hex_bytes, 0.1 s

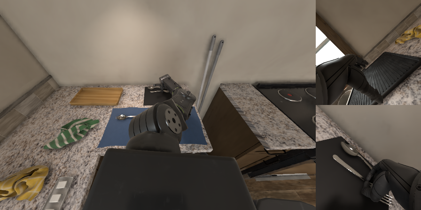R 35 590 746, 0 100 1, -4 -1 100, 0, tips 15 28 90, 16 42 91, 6 37 56, -8 34 51, -18 33 46. L -384 490 -284, -52 85 4, 85 53 -6, 81, tips 13 10 103, 18 -89 104, 3 -90 105, -11 -90 102, -24 -88 86. Base. Head -86 46. Camera 1513, 0 72 70, 100 0 0

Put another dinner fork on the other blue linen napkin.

8018007D0800800800FFE8018147F98008008008008008007FD80C7F47FF8077F4800800800800800800000800800800800800800800800800800800800800800800800800800800800
